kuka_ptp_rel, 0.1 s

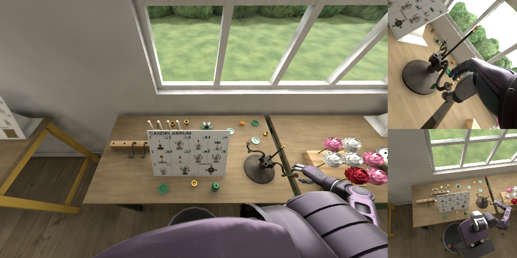R joints -29 37 44 60 106 -62 -98, 221 -535 172, 26 2 -96, 92 28 26, 36, tips 12 15 104, 20 63 105, 5 64 106, -8 34 54, -19 34 48. Torso joints 929. Base. Camera 120 -18 839, 56 -11 -82, -19 -98 0

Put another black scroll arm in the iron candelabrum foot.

PTP_REL {A1 -0.94, A2 -0.02, A3 0.53, A4 1.56, A5 -0.07, A6 0.12, A7 1.18}
GRIP(36.5)
SET_ring({ring_x 0.0, ring_y -1.1, ring_z 0.6})
SET_little({little_x 0.8, little_y 0.0, little_z 1.0})
